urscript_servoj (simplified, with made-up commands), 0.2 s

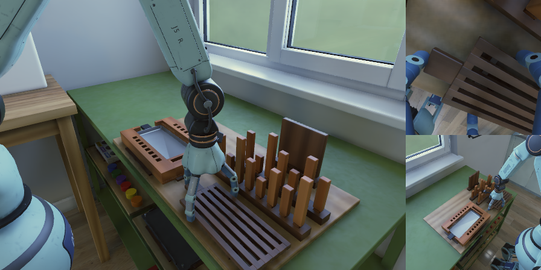R joints 16 27 126 6 20 68, 353 -110 38, 0 0 -100, 0 -100 0, 123, tips 0 -71 148, 61 33 147, -61 33 147. Torso joints 270. Base. Camera 72 -510 466, 51 72 -47, 81 -58 -2
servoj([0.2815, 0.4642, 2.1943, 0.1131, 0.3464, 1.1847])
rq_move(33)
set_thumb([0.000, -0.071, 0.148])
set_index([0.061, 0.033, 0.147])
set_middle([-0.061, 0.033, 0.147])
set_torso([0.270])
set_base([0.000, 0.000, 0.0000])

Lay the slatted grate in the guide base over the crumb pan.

servoj([0.2796, 0.4337, 2.2005, 0.1052, 0.3699, 1.1955])
rq_move(60)
set_thumb([0.000, -0.063, 0.149])
set_index([0.043, 0.027, 0.149])
set_middle([-0.044, 0.027, 0.149])
